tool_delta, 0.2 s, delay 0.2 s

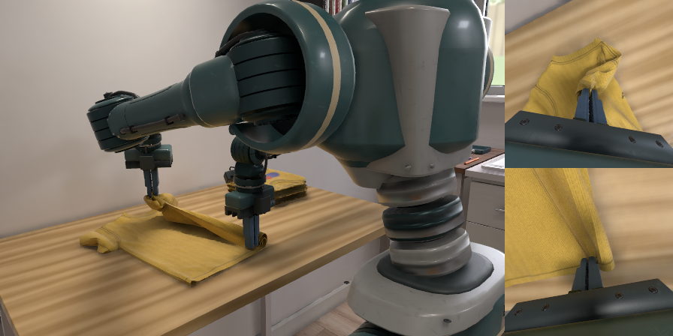R -10 364 816, 0 100 0, 68 0 73, 2. L -267 294 992, -2 99 14, 100 1 8, 4. Base. Camera 1186, -1 23 97, 100 2 0

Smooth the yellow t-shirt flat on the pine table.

R500500500500500500502 L488470507497498527501
